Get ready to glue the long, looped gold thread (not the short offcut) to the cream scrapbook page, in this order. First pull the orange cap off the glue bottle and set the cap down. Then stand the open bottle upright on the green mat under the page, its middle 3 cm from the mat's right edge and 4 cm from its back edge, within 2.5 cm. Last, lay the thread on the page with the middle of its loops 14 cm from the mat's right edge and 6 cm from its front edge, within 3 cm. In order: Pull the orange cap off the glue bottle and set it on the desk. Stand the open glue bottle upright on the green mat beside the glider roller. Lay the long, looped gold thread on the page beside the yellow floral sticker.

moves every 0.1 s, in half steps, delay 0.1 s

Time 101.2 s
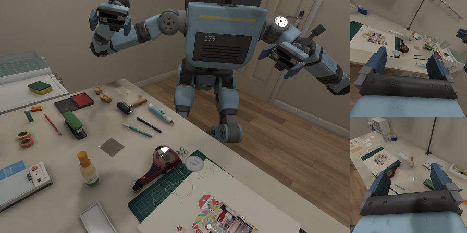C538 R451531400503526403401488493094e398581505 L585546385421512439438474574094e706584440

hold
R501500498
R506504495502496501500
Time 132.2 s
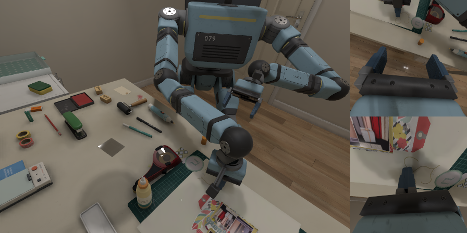C538 R545620323500600500407500538000e498580411 L565589378454561435418500558094e683582421

hold
hold
hold
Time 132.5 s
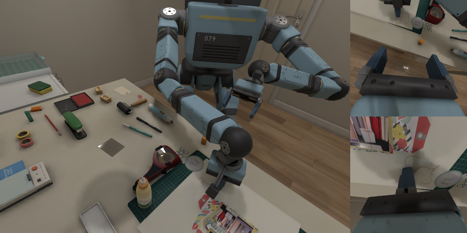C538 R545620322500600500407500538000e498579411 L565589378454561435418500558094e683582421

hold
hold
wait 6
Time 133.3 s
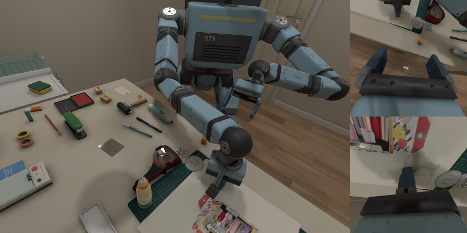C538 R545620322500600500407500538000e498579411 L565589378454561435418500558094e683582421

hold
hold
R500500500500500500520
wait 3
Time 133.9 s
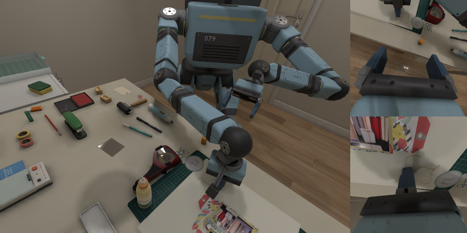C538 R545620322500600500407500538002e498579411 L565589378454561435418500558094e683582421

hold
hold
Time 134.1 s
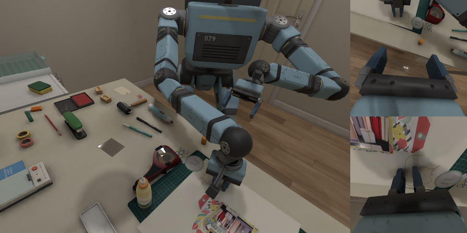C538 R545620322500600500407500538020e498579411 L565589378454561435418500558094e683582421

R500496500
R500488500
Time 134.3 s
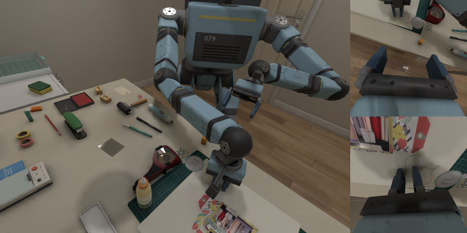C538 R545619322500600500407500538020e498579411 L565589378454561435418500558094e683582421

R499474502498500499540
R498458506494500498540
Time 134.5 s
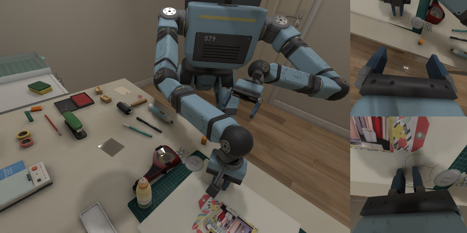C538 R545618323500600500407500538020e498579411 L565589378454561435418500558094e683582421

R496450512488500496540
R494450523479500495540
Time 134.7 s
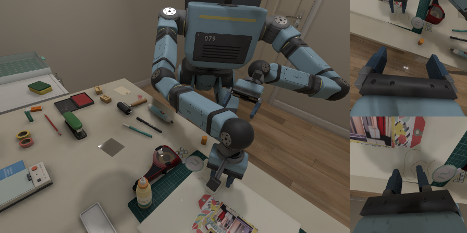C538 R545612323501600496407502538047e495579411 L565589378454561435418500558094e683582421

R491452530471500492536
R490454535467500492500
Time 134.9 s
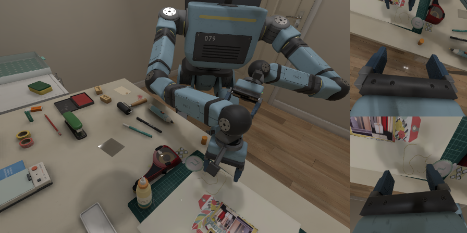C538 R544607326503599487407508537086e489582412 L565589378454561435418500558094e683582421

R491456538467500492500
R491456538468500490500
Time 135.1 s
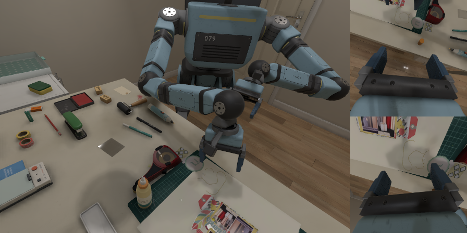C538 R543601330506596474408516535094e481587415 L565589378454561435418500558094e683582421

R493462531471500492500
R494472523479500495500
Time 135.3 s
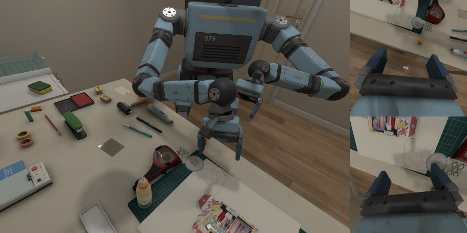C538 R542595335510591460409525532094e471591419 L565589378454561435418500558094e683582421

R498484513488500496500
hold
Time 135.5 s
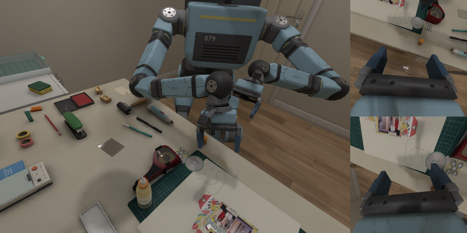C538 R541594337511589456409527531094e470592420 L565589378454561435418500558094e683582421

R500500500
R500500500
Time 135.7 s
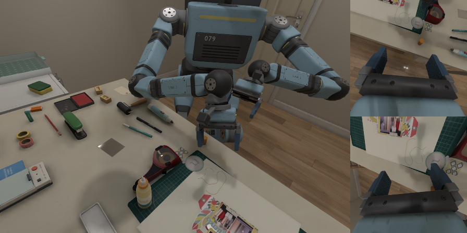C538 R541593337512588455409528531094e469593421 L565589378454561435418500558094e683582421

hold
hold
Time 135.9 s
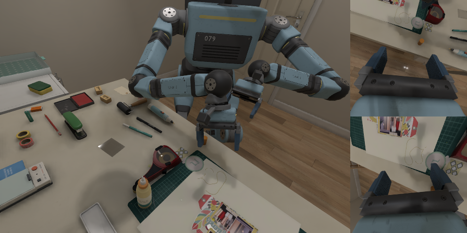C538 R541593337512588455409528531094e469593421 L565589378454561435418500558094e683582421

hold
hold
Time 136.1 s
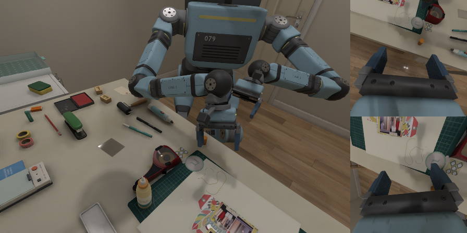C538 R541593337512588455409528531094e469593421 L565589378454561435418500558094e683582421

hold
hold
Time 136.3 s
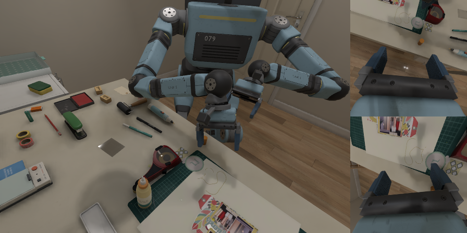C538 R541593337512588455409528531094e469593421 L565589378454561435418500558094e683582421

done
